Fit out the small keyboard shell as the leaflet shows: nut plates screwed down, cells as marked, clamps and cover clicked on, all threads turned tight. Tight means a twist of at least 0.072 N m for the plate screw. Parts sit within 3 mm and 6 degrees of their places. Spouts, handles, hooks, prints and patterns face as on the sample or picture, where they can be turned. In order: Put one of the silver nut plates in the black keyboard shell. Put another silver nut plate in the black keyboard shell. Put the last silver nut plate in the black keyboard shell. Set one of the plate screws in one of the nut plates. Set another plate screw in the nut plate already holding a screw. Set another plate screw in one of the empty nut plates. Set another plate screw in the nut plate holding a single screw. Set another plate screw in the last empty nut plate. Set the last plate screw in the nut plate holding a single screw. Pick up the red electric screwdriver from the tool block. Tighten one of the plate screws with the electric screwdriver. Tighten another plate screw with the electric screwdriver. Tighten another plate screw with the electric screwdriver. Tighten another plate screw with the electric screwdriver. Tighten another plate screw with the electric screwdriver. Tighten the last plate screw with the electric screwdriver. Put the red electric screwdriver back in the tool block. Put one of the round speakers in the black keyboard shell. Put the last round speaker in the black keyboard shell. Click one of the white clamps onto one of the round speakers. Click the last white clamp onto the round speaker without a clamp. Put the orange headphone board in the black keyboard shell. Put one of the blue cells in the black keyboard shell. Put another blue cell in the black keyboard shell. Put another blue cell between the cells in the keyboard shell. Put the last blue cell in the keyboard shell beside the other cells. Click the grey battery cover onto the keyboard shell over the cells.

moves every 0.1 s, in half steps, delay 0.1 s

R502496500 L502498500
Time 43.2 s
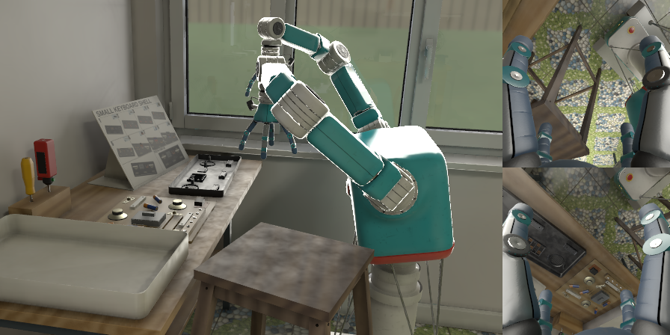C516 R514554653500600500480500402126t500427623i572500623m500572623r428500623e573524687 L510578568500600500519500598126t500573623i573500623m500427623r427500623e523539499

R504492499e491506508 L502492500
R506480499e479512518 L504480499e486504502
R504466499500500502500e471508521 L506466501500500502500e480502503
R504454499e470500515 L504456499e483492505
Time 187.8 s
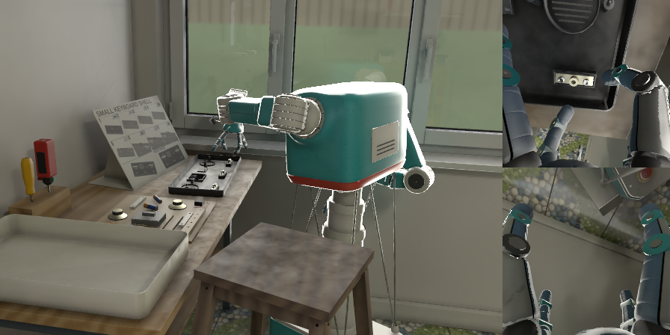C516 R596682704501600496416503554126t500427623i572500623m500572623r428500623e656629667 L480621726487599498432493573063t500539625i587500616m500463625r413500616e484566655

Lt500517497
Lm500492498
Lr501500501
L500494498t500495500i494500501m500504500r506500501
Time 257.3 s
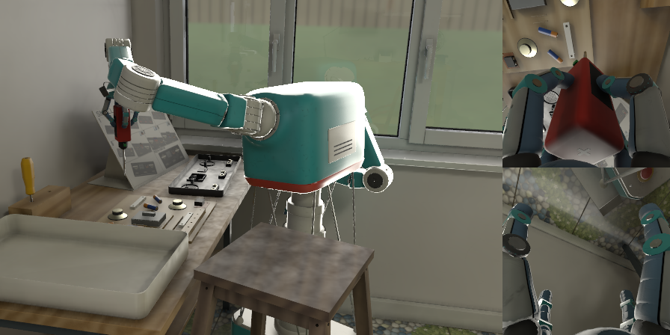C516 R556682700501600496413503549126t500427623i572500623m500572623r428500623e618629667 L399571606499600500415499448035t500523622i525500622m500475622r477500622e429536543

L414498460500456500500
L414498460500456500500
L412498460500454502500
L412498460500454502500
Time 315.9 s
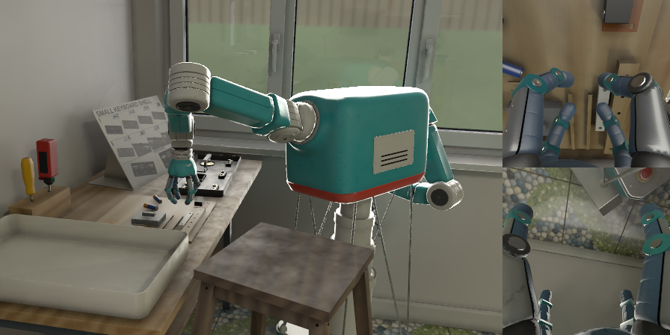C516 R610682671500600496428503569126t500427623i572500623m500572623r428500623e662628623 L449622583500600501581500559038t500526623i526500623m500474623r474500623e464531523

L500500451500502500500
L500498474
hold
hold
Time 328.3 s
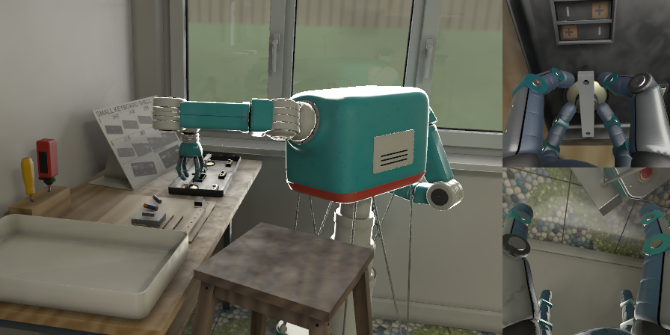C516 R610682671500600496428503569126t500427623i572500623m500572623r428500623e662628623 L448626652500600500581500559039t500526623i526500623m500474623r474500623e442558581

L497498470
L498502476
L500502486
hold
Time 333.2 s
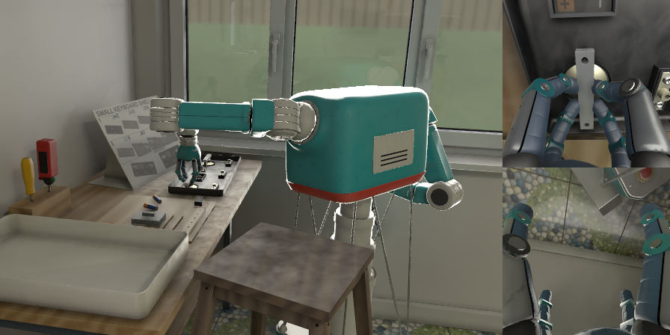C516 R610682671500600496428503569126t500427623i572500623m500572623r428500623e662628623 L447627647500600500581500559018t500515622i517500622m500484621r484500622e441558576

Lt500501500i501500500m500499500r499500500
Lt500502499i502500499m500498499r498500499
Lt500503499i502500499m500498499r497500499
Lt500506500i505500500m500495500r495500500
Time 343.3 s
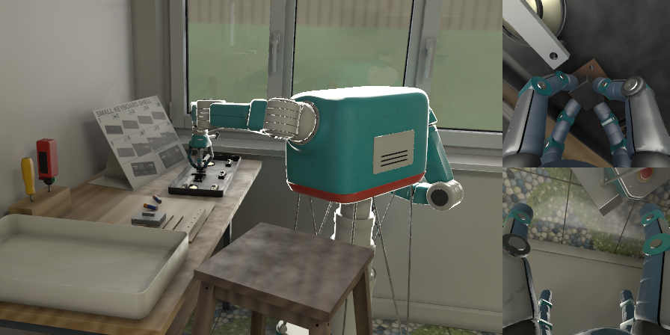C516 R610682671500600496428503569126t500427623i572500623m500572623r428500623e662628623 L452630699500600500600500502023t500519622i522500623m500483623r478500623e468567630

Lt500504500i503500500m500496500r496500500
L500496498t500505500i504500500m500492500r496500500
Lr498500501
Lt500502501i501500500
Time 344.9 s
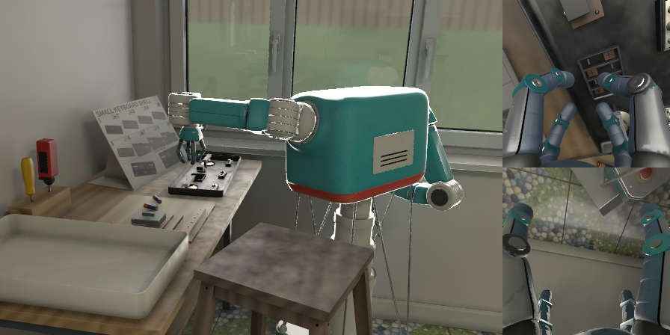C516 R610682671500600496428503569126t500427623i572500623m500572623r428500623e662628623 L444618674500600500592500538038t500525623i526500623m500474623r474500624e447559602

L474502407500462500500e471484412
L474502407500460500500
L474500407500462498500
L474500407500462498500
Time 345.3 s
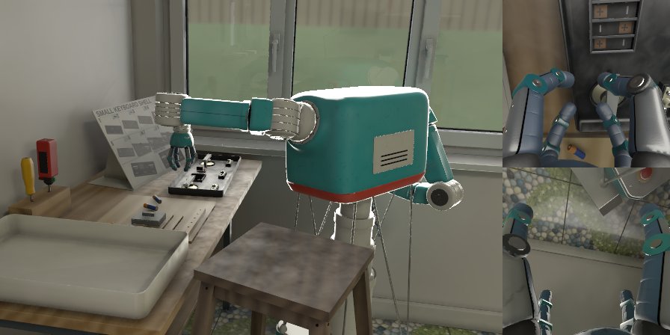C516 R610682671500600496428503569126t500427623i572500623m500572623r428500623e662628623 L438619653500600501578500563038t500525623i526500623m500474623r474500624e442555582

L474500407498462500500
L474500409498462500500
L474502409500462500500
L474502407500462500500
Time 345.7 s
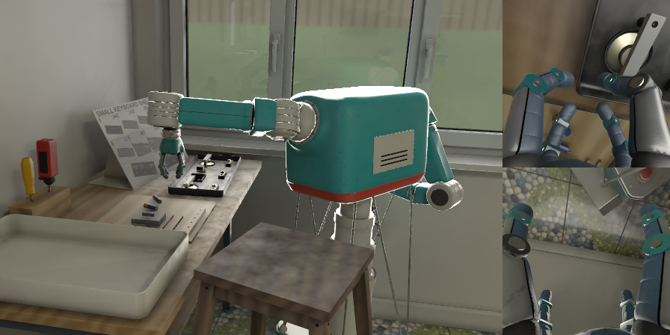C516 R610682671500600496428503569126t500427623i572500623m500572623r428500623e662628623 L432620633500600500556500583038t500525623i526500623m500474623r474500624e441552564

L474500409500462498500
L475500415500464498500
L477500427500470500500
L485500446500478500500
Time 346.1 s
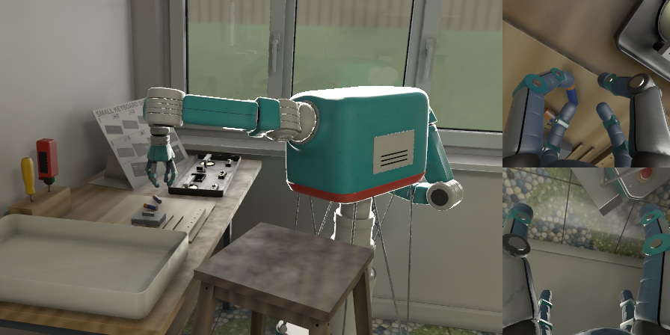C516 R610682671500600496428503569126t500427623i572500623m500572623r428500623e662628623 L427620617500600500535500594038t500525623i526500623m500474623r474500624e444549551

L492500467498486500500
L496498487
L500498498500500500500
hold
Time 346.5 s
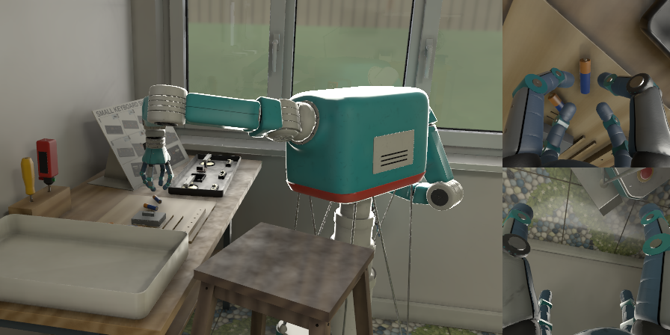C516 R610682671500600496428503569126t500427623i572500623m500572623r428500623e662628623 L426621611500600500527500596038t500525623i526500623m500474623r474500624e446547545

hold
L500514498t500497499i497500499m500504499r504500499
L500528498t500493498i490500497m500510497r510500497
L500532498t500497499i497500499m500504499r504500499
L500528498t500501501i501500501m500499501r499500501
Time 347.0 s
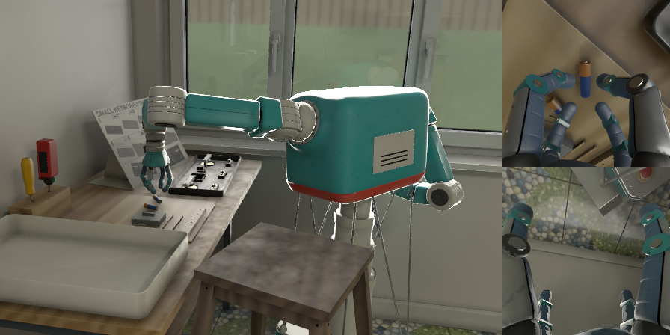C516 R610682671500600496428503569126t500427623i572500623m500572623r428500623e662628623 L426624611500600500527500596031t500522623i523500622m500478622r478500623e446548546

L500526498t500503501r496500501
L500522500
hold
L502502498
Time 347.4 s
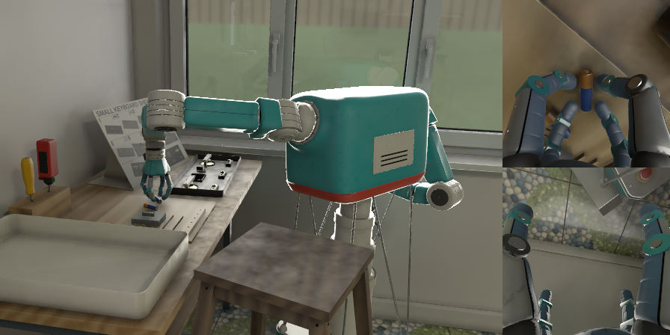C516 R610682671500600496428503569126t500427623i572500623m500572623r428500623e662628623 L426630611500600500527500596033t500523623i523500623m500477623r477500623e445550547

hold
hold
Lt500496500i496500500m500504500r504500500
Lt500495500i495500500m500505500
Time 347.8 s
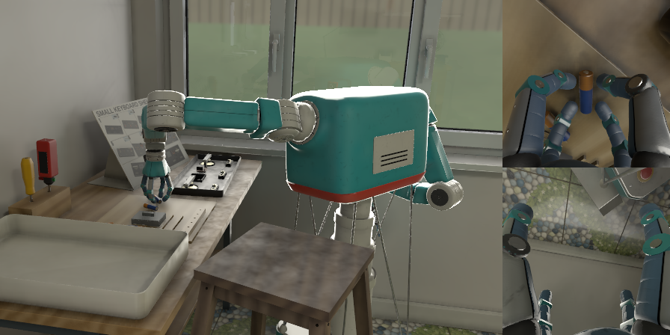C516 R610682671500600496428503569126t500427623i572500623m500572623r428500623e662628623 L426631610500600500527500596033t500523623i523500623m500477623r477500623e445551547

Lt500495500i495500500m500505500r504500500
Lt500495500i495500500m500506500r505500500
Lt500495500i495500500m500506500r505500500
Lt500497500i494500500m500506500r505500500
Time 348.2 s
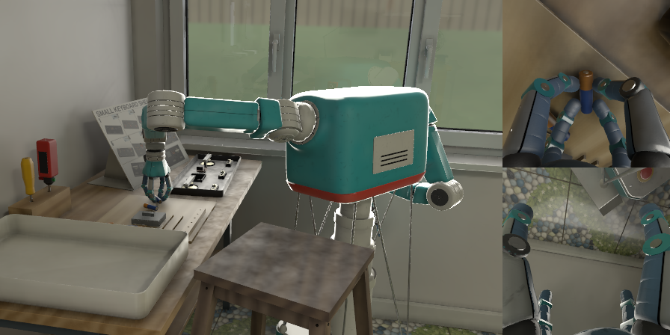C516 R610682671500600496428503569126t500427623i572500623m500572623r428500623e662628623 L426631610500600500527500596021t500517623i518500624m500483624r482500623e445551547

Lt500497498i495500497m500505497r504500498
L500498500t500491495i487500492m500514492r512500493
Lt500485492i480500488m500521487r520500489
Lt500485491i480500488m500521487r521500488
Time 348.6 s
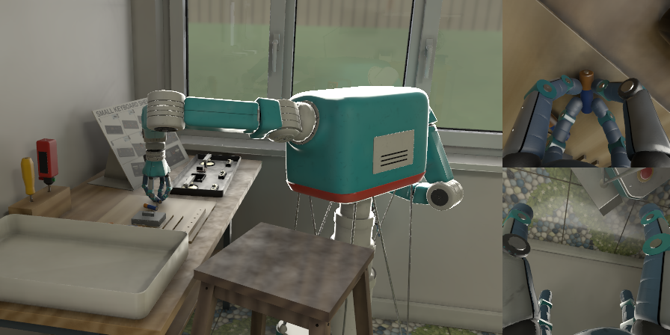C516 R610682671500600496428503569126t500427623i572500623m500572623r428500623e662628623 L426630610500600500527500596016t500515622i514500622m500486623r484500622e445551547

Lt500486492
hold
hold
L500482500
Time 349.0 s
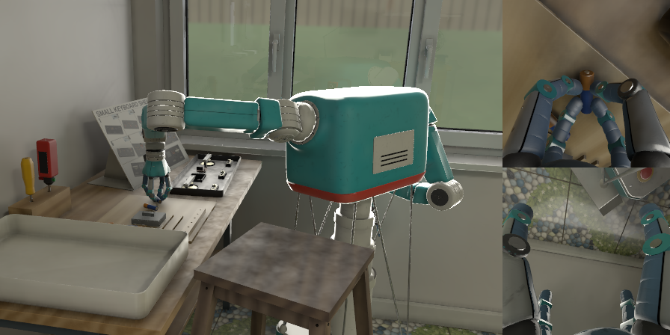C516 R610682671500600496428503569126t500427623i572500623m500572623r428500623e662628623 L426630611500600500527500596015t500514622i514500622m500486623r485500622e445551547

L502464502500498500500
L507448517500492500500
L514446536500484500500e496484521
L525464561500472500500
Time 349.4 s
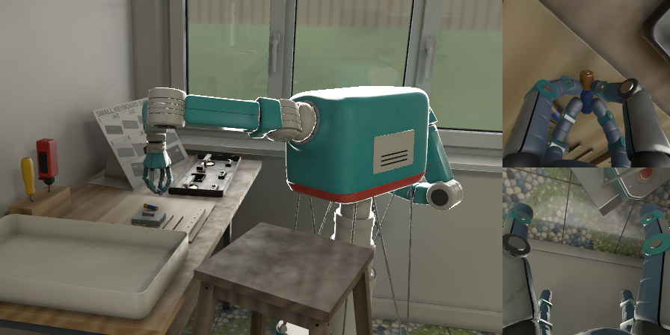C516 R610682671500600496428503569126t500427623i572500623m500572623r428500623e662628623 L427623613500600500523500597015t500514622i514500622m500486623r485500622e446549546

L536488581500462500500
L538502589500458500500
L538502591500456500500
L540502589500456500500
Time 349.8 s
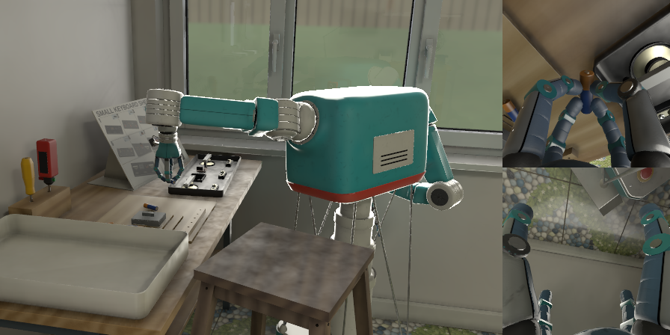C516 R610682671500600496428503569126t500427623i572500623m500572623r428500623e662628623 L435621633500600500491500600015t500514622i514500622m500486623r485500622e442552563

L540502591500458500500
L538502589500458500500
L538502589500458500500
L539502587500458500500
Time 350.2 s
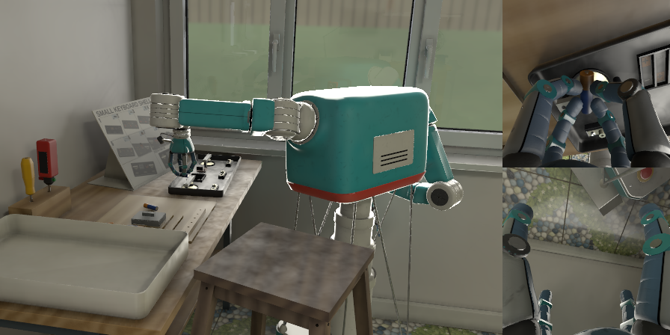C516 R610682671500600496428503569126t500427623i572500623m500572623r428500623e662628623 L442622650500600500464500593015t500514622i514500622m500486623r485500622e441555577

L536502579500462500500
L527500562500470502500
L517500542500478502500
L510498521
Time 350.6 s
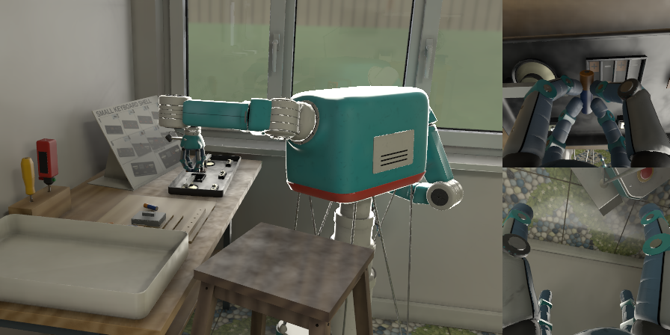C516 R610682671500600496428503569126t500427623i572500623m500572623r428500623e662628623 L449622666500600500440500580015t500514622i514500622m500486623r485500622e445559596

hold
hold
hold
L502518498
L502534498502498498500e500512502
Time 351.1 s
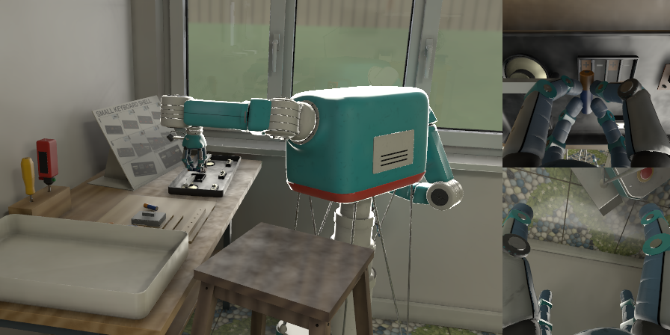C516 R610682671500600496428503569126t500427623i572500623m500572623r428500623e662628623 L449622667500600500439500579015t500514622i514500622m500486623r485500622e445559596

L502534500
L502522500
L502512498
hold
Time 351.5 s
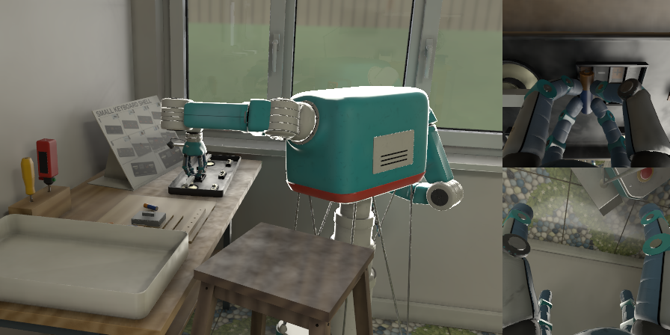C516 R610682671500600496428503569126t500427623i572500623m500572623r428500623e662628623 L450629667501600500438500579015t500514622i514500622m500486623r485500622e445562597

L500498500
hold
Lt500490495i485500492m499516491r516500491
Lt500497499i495500498m500506498r506500498
Lt500501500i501500500m500499500r499500500
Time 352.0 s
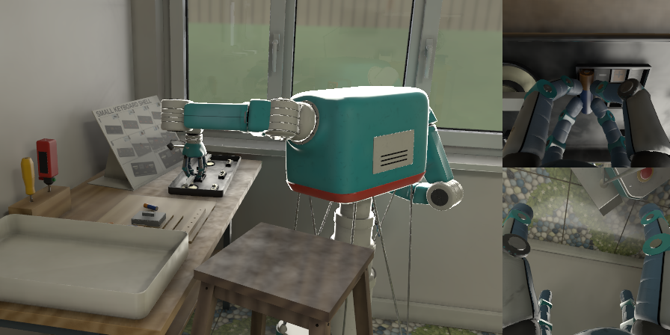C516 R610682671500600496428503569126t500427623i572500623m500572623r428500623e662628623 L450630667501600500438500579015t500514622i514500622m500486623r485500622e445562597

Lt500502500i502500500m500498500r498500500
Lt500502500i503500500m500497500r497500500
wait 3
L502496500
L500486500
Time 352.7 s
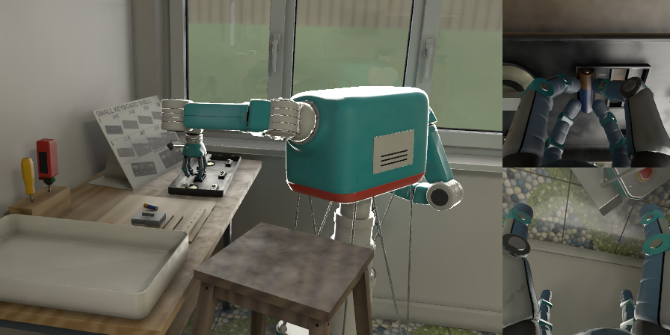C516 R610682671500600496428503569126t500427623i572500623m500572623r428500623e662628623 L450630667501600501438500579022t500517622i518500622m500482623r481500622e445562597

L500476500r501500500
L500480500t500501500i501500500m500498500r499500500
Lt500502500i502500500
Lm500498500
